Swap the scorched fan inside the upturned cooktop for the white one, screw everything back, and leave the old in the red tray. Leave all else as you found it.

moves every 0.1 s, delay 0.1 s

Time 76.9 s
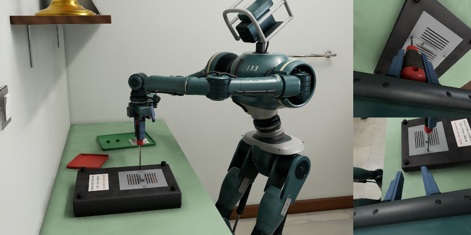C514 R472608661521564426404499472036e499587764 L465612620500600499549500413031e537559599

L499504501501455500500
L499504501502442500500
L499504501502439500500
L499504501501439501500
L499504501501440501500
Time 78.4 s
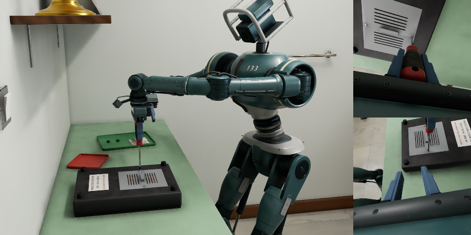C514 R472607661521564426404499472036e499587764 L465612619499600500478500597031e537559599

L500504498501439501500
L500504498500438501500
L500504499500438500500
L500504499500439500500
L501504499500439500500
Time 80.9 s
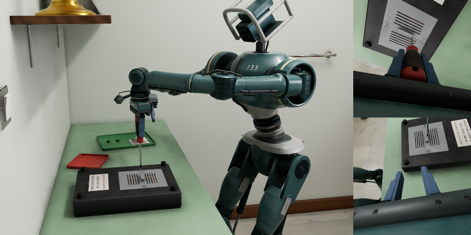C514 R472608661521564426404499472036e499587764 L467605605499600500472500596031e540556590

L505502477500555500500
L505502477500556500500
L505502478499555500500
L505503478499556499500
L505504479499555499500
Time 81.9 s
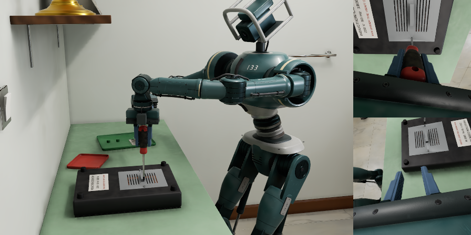C514 R472608661521564426404499472036e499587764 L472609584499600500599501489031e546558577

L502505495499551500500
L501503497500533500500
L500501499500514500500
hold
L500499501500501500500
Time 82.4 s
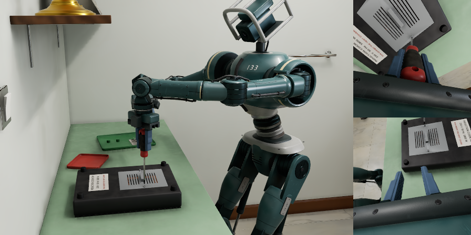C514 R472608661521564426404499472036e499587764 L472611582499600500576500435031e547559576

hold
hold
hold
L500503499
L499506498
L499508498
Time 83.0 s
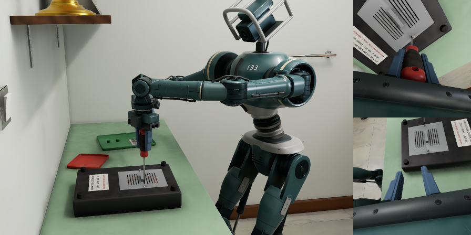C514 R472608661521564426404499472036e499587764 L472611583500600500576500434031e547559576

L500508500
L500506501
L500506500500496500500
L500506500501476500500
L499506500501455500500
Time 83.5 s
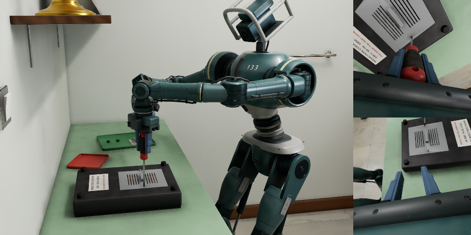C514 R472607661521564426404499472036e499587764 L472613582499600500579500439031e547560576

L499506500501443500500
L499506500500440500500
L498506500500440500500
L498506500501440500500
L499505499501439501500
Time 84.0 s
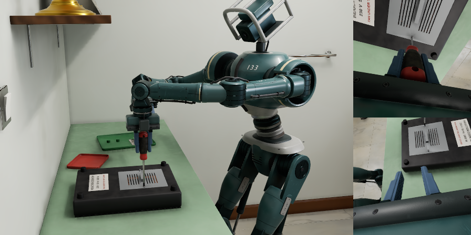C514 R472608661521564426404499472036e499587764 L472613582500600500594500534031e546560577

L499505499500439501500
L499505499500440501500
L499505498500439501500
L499505498500439501500
L499505498501440501500
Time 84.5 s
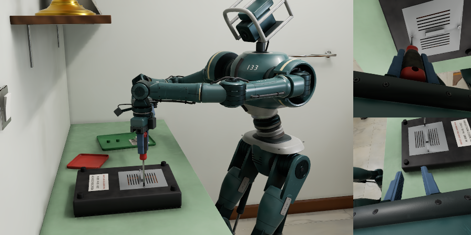C514 R472607661521564426404499472036e499587764 L472613582500600500525500597031e546560577

L499505498500439500500
L500505498500440500500
L500505498500439500500
L500505498500439501500
L501505498500440500500
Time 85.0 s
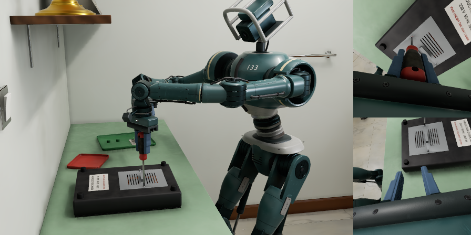C514 R472607661521564426404499472036e499587764 L472613582499600500420499560031e546561577

L501505498500440500500e502506498
L501505498500439500500e500507499
L501505499500440500500
L501505499500439500500
L501504499500443500500
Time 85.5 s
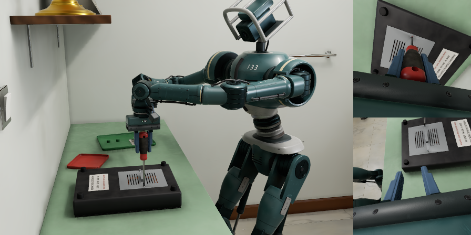C514 R472607661521564426404499472036e499587764 L472613582499600500408499460031e547562576

L501500499500462500500
L500496499500489499500
L500494499499521499500
L500495499499545500500
L500498500499557500500
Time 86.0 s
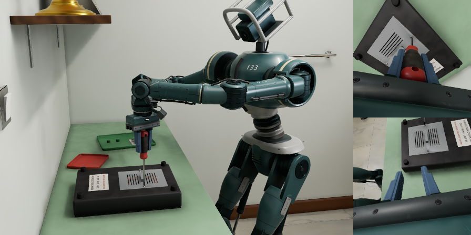C514 R472608661521564426404499472036e499587764 L472612581500600500425499434031e547561576

L499500499499560500500
L498500500499560500500
L499500501500559499500
L499499501500560499500
L499499501500560500500
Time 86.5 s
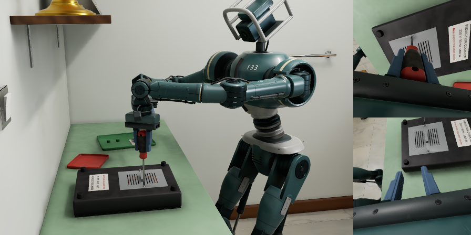C514 R472607661521564426404499472036e499587764 L472612581499600500405499531031e547561576

L499500501499560500500
L500500501499560500500
L500500501499560500500
L500499500500560500500
L500500500500560499500
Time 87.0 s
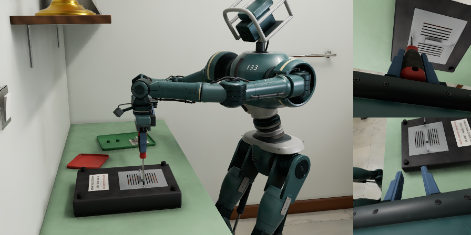C514 R472608661521564426404499472036e499587764 L471612582499600500493500600031e546560577

L500500501500559499500
L500500502500559500500
L501499501500560500500
L501499500499560500500
L501500500499560500500
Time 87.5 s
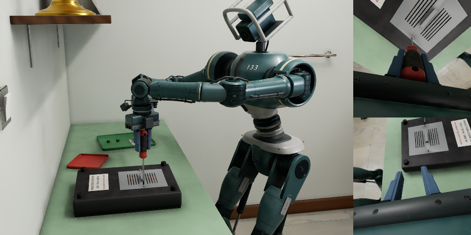C514 R472608661521564426404499472036e499587764 L472611582500600500584500554031e546560577

L501500500499559500500
L501500500500560499500
L501500500500560499500
L501500500500557499500
L501500500499536500500
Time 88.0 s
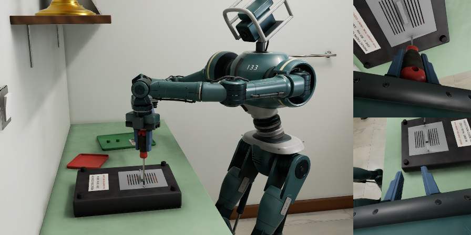C514 R472608661521564426404499472036e499587764 L472612582500600500588500453031e547559576

hold
hold
L500499499500500500500
hold
L500500500
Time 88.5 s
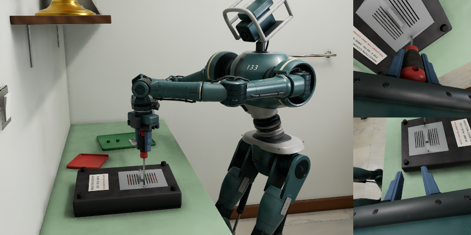C514 R472608661521564426404499472036e499587764 L472612582500600499576500435031e547559576

hold
L500503500
L500505500
L500507499
L500506500500496500500
L500505499500477500500
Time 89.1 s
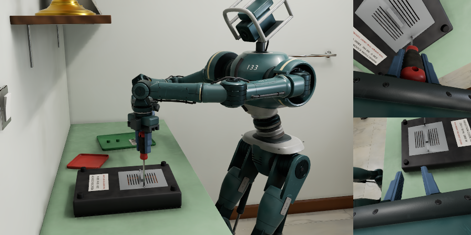C514 R472608661521564426404499472036e499587764 L472613582500600500576500435031e547560576

L499505500500455500500
L499505500501442500500
L499505500500439500500
L499505499501439500500
L499505499501440501500
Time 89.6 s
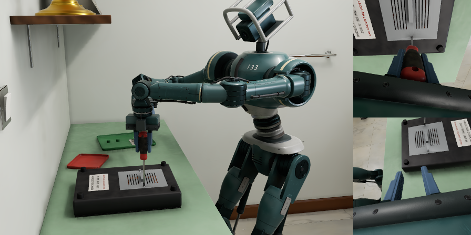C514 R472607661521564426404499472036e499587764 L472613582500600500600500492031e546560577

L499505499500439501500
L498505499500440500500
L498505498500440500500
L499505498500440501500
L499505498500439501500
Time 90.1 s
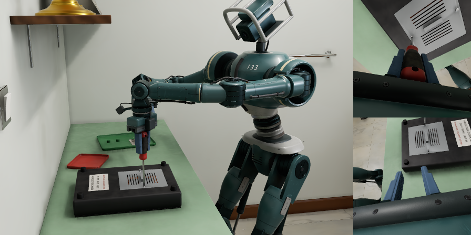C514 R472607661521564426404499472036e499587764 L471613582500600500546500589031e546560578

L499505497500438501500
L499505498500439500500
L500505498499440501500
L500505498499439501500
L500505497500439501500
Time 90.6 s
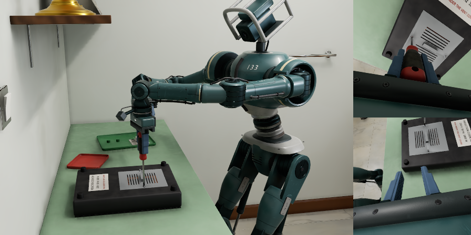C514 R472607661521564426404499472036e499587764 L471613582499600500444499583031e546561577

L500505497500439500500
L500505498500440500500
L501505498499439500500
L501505498500440500500
L501505498500439500500e501507499
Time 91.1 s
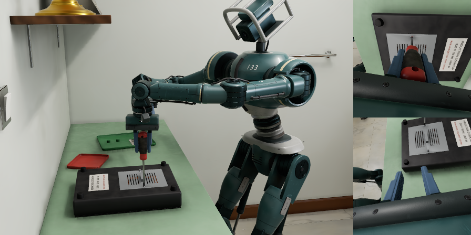C514 R472607661521564426404499472036e499587764 L472613582499600500400499490031e547561576

L501504499500443500500
L501500499499463500500
L501496499499489499500
L500494498499520499500
L500495498499545499500
